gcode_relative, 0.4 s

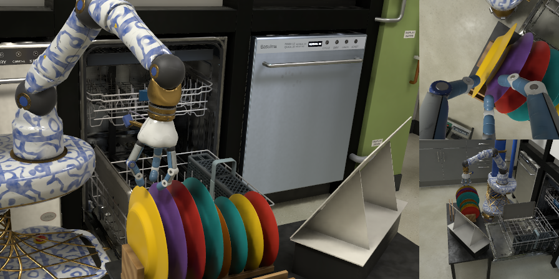R 219 -477 731, -11 0 -99, 99 -1 -11, 34, tips 0 -25 146, 22 12 146, -22 12 146. Base. Camera -203 -1510 1264, 45 82 -36, 89 -46 6

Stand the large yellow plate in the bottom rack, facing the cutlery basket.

G91 G1 X-4.5 Y-1.1 Z-28.5 A0.0 B0.0 C0.0 S22.3
M100 (thumb) 0.0 7.3 0.0
M100 (index) -5.7 -2.9 0.0
M100 (middle) 5.8 -2.9 0.0
